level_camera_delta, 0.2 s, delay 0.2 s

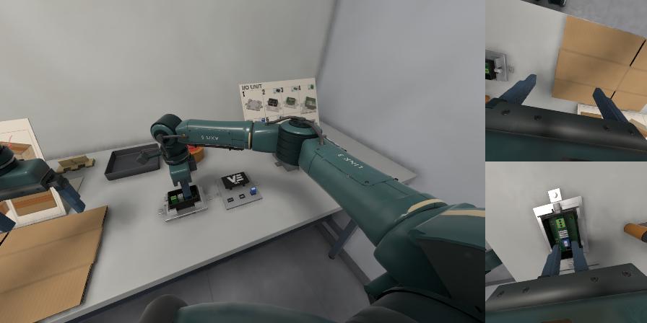R -177 400 374, 1 100 1, -37 0 93, 22. L -416 308 215, 0 100 0, -93 0 -37, 110. Base. Camera 466, 0 61 79, 100 0 0

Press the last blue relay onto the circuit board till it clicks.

R583482514500500500507 L500500500
